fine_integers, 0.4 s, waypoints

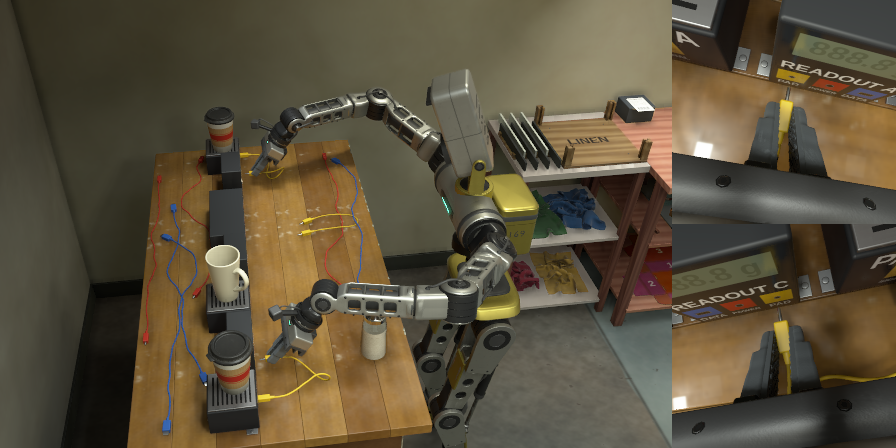R 619 -371 1144, 58 1 -81, 2 -100 0, 11. L 622 402 1143, 58 1 -81, 1 -100 0, 10. Base. Camera 643 1544 2411, -11 -78 -61, -99 14 0
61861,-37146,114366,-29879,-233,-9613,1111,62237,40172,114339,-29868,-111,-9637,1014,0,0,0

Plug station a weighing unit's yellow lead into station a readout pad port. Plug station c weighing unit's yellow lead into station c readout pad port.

63341,-37127,114337,-29975,-120,-9512,0,63756,40133,114295,-29960,-115,-9473,8,3,-1,1
